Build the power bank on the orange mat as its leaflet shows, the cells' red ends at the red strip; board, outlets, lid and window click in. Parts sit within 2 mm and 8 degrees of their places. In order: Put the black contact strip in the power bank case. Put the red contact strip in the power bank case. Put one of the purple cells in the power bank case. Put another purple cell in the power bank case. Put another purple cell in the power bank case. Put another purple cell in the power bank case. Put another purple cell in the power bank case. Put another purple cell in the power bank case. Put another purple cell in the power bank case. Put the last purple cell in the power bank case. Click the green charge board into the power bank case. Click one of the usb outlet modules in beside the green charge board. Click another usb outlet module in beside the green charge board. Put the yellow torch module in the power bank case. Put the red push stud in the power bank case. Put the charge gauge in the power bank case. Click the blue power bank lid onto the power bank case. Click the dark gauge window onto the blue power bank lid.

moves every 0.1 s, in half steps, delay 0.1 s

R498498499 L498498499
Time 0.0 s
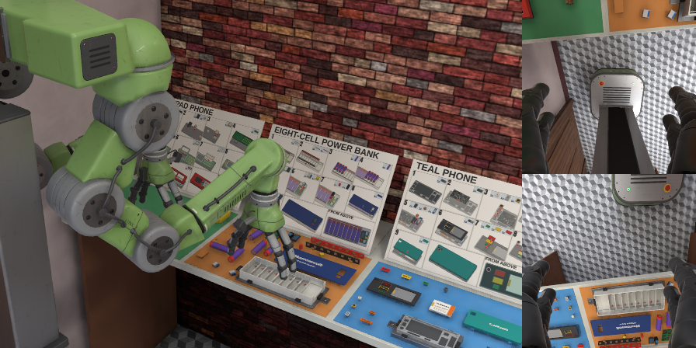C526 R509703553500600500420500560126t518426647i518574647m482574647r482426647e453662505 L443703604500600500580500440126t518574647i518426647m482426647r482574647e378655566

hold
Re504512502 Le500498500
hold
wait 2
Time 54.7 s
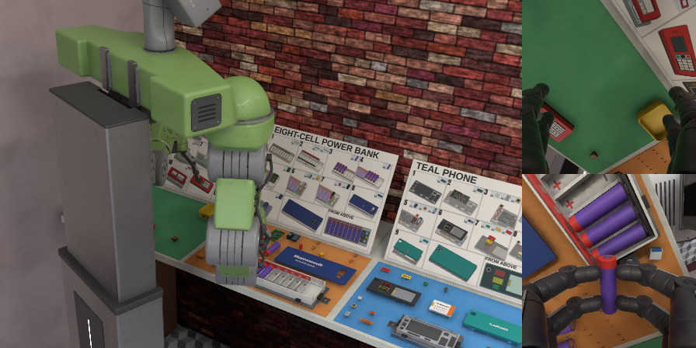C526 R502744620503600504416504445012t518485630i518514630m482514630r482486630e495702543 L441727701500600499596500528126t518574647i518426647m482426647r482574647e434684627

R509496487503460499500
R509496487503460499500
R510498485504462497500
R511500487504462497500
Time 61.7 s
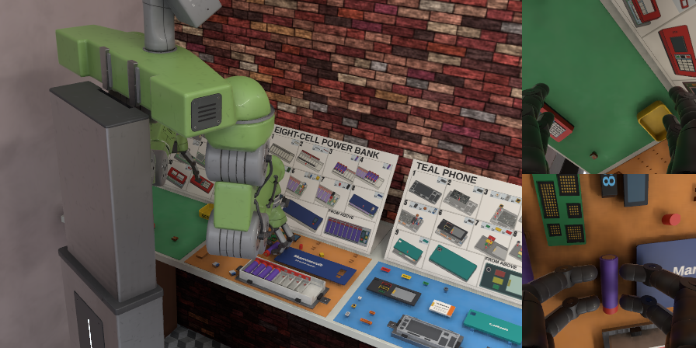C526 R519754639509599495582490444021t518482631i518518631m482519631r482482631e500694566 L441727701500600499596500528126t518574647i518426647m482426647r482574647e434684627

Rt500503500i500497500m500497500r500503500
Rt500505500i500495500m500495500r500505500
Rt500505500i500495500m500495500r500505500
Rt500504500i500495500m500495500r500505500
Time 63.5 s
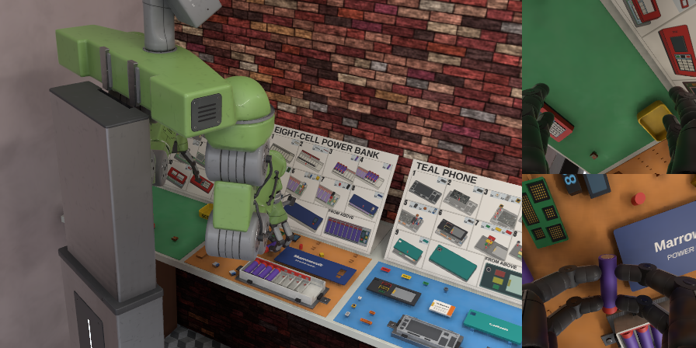C526 R519748635508599492561489422012t518485630i518514630m482514630r482486630e500693564 L441727701500600499596500528126t518574647i518426647m482426647r482574647e434684627

R503486477500540500500
R503488477500538500500
R503488475498538499500
R503492477497540501500
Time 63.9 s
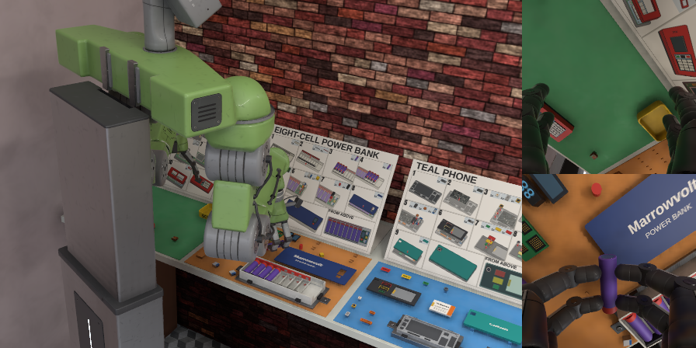C526 R520746631506599490540489409012t518485630i518514630m482514630r482486630e501693562 L441727701500600499596500528126t518574647i518426647m482426647r482574647e434684627

R501494480497540501500
R502496483497538501500
R502496483497538501500
R501496485499538502500
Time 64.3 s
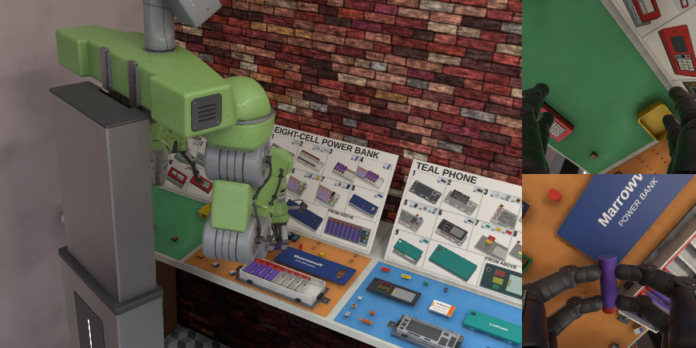C526 R520745627502599487510487401012t518485630i518514630m482514630r482486630e501693560 L441727701500600499596500528126t518574647i518426647m482426647r482574647e434684627

R501498485499540502500
R503498484497540501500
R503498484497538501500
R502496483499538502500
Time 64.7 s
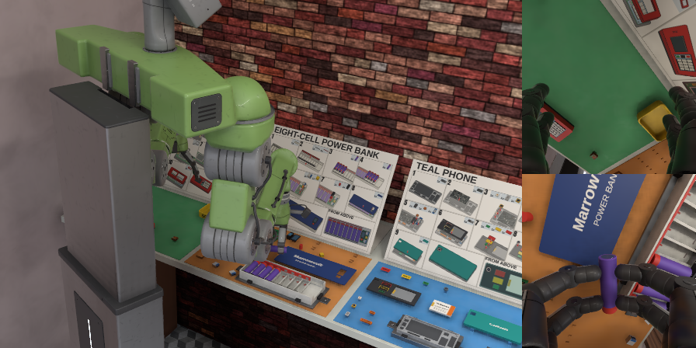C526 R520744624497599486485486402012t518485630i518514630m482514630r482486630e502694559 L441727701500600499596500528126t518574647i518426647m482426647r482574647e434684627

R502498483499540502500e502500487
R503498481497540501500
R503498481497538501500e500494487 Le500502500
R503500481500538500500e499496484 Le500506500
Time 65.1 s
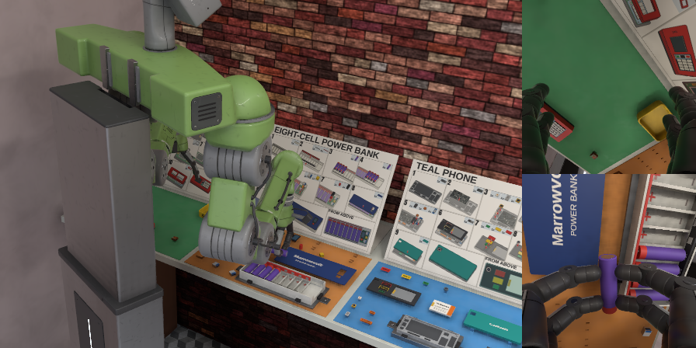C526 R521744621493599487459485410012t518485630i518514630m482514630r482486630e502694557 L441727701500600500596500528126t518574647i518426647m482426647r482574647e434684627

R501500480500538500500
R501500480499538502500
R502498483497540501500
R502500483497540501500
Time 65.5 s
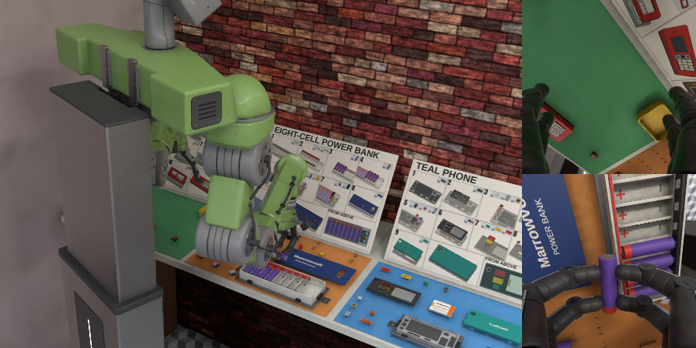C526 R521744617488599489433484427012t518485630i518514630m482514630r482486630e502695553 L441727701500600500596500529126t518574647i518426647m482426647r482574647e434684627

R502500483499540502500
R503500481499538502500
R502498483499538502500
R501498485497538501500
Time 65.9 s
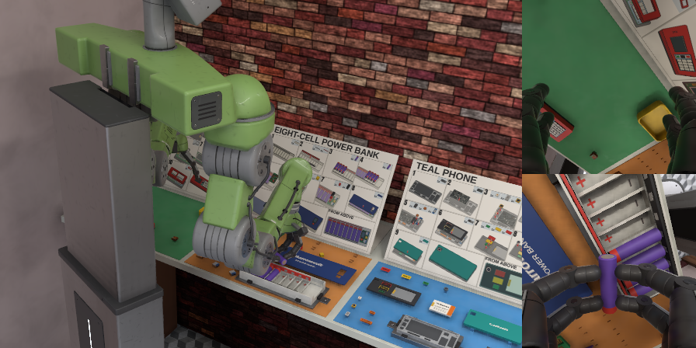C526 R521744615485599492417483447012t518485630i518514630m482514630r482486630e502697550 L441727701500600499596500528126t518574647i518426647m482426647r482574647e434684627

R501500485497540501500
R503500484498538499500
R502500483500538500500
R502500483499540502500
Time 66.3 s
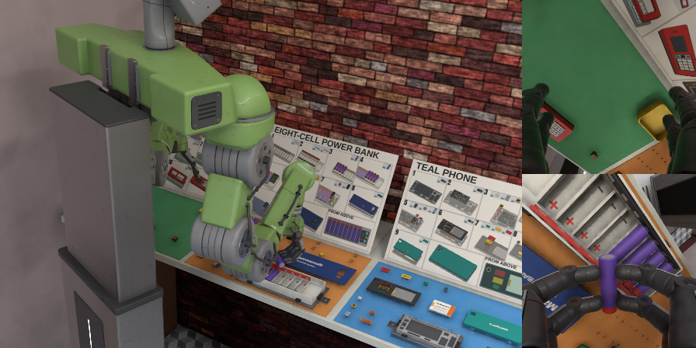C526 R522744612483598496405482475012t518485630i518514630m482514630r482486630e501700546 L441727701500600499596500528126t518574647i518426647m482426647r482574647e434684627

R502502479499540502500
R502502474499538502500
R503502472501538503500
R501502476501538503500
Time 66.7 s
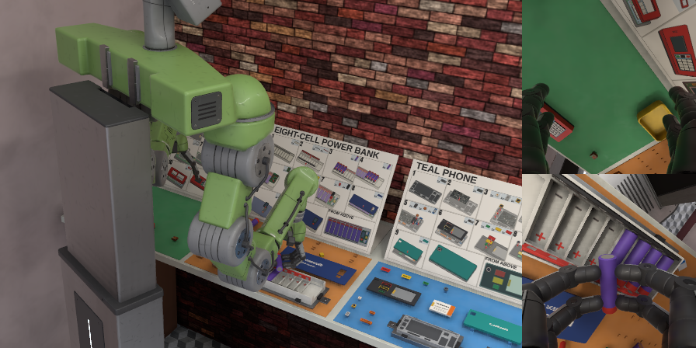C526 R522745608481598500402481499012t518485630i518514630m482514630r482486630e499702542 L441727701500600499596500528126t518574647i518426647m482426647r482574647e434684627

R502504479500540500500
R501504480500538500500
R501502480499538502500
R500502482499536502500
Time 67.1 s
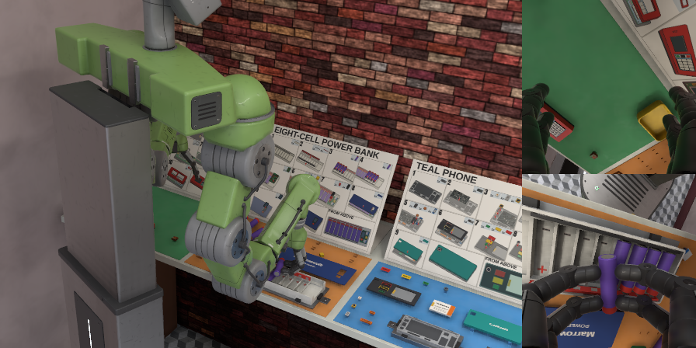C526 R522745604481598506407480530012t518485630i518514630m482514630r482486630e496706536 L441727701500600499596500528126t518574647i518426647m482426647r482574647e434684627

R501502485500530500500
R502502487502524501500
R500500491502516501500
R499500493500510500500
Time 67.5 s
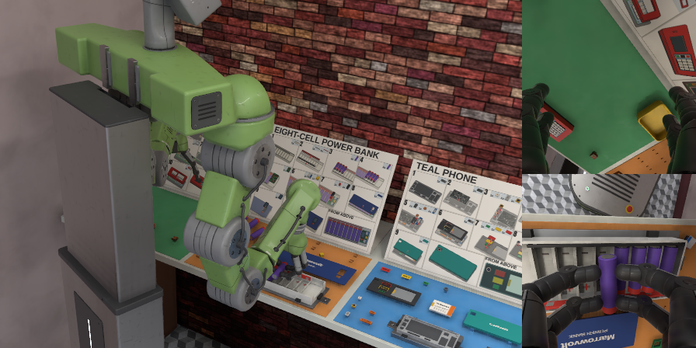C526 R523746601482598510414479547012t518485630i518514630m482514630r482486630e494707533 L441727701500600499596500528126t518574647i518426647m482426647r482574647e434684627

hold
hold
hold
R498510499
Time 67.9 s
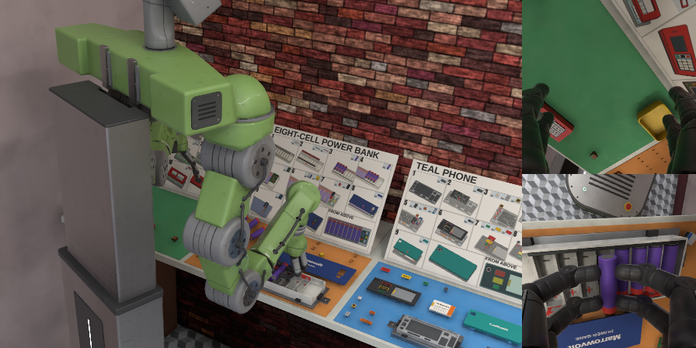C526 R523746601482598511416479551012t518485630i518514630m482514630r482486630e494708532 L441727701500600500596500528126t518574647i518426647m482426647r482574647e434684627

R498518499
R499520497
R499516497t500503498i500495497m500495497r500507496
R499510497t500501499i500498499m500498499r500502499
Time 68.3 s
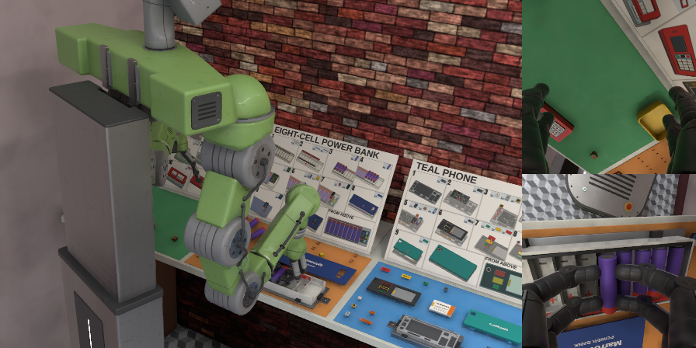C526 R523749601482598511416479551012t518485630i518514630m482514630r482486630e494709532 L441727701500600500596500528126t518574647i518426647m482426647r482574647e434684627

R499502497500500500500t500499500i500501500m500501500r500499500
R499500497t500498500
Rt500497500i500503500m500503500r500498500
Rt500498500r500498500
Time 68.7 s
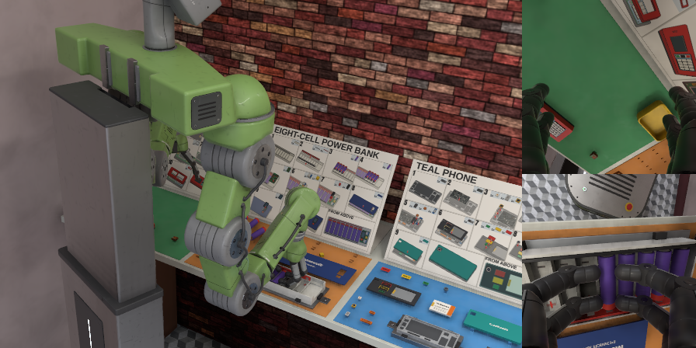C526 R523750601482598511416479551013t518485630i518514630m482514630r482485630e493709532 L441727701500600500596500528126t518574647i518426647m482426647r482574647e434684627

hold
Ri500502501m500502501
Ri500502501
Rm500502501
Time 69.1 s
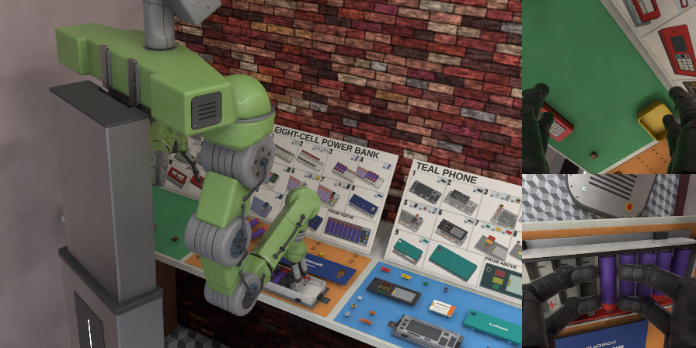C526 R523750601482598511416479551017t518483630i518516630m482516630r482483630e493709532 L441727701500600500596500528126t518574647i518426647m482426647r482574647e434684627

Ri500502501
R498496499i500502501
R499484502m500502501
R497470510t500501500m500501500
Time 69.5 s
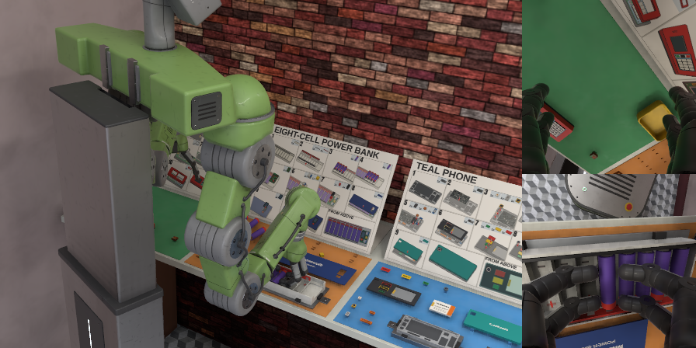C526 R522750601482598511416479551019t518483630i518517631m482517631r482483630e493709532 L441727701500600500596500528126t518574647i518426647m482426647r482574647e434684627

R489466537499502497500i500499500m500499500
R482470569497504496500
R477478591496506494500t500500501
R475486601496506494500
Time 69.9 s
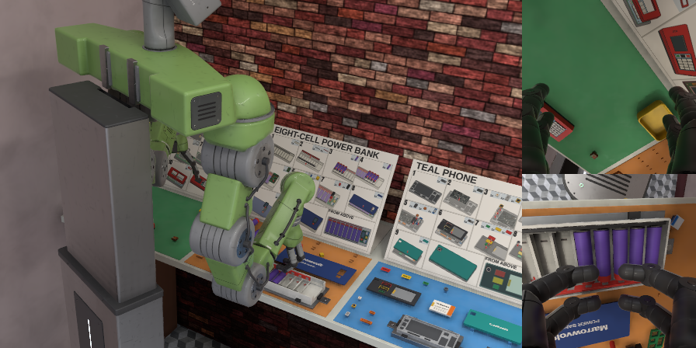C526 R520744611484598510417482553018t518483630i518517631m482517631r482483630e497708538 L441727701500600500596500528126t518574647i518426647m482426647r482574647e434684627

R471494604498506495500
R473496605498506495500
R474498603498506495500
R475500601499506493500
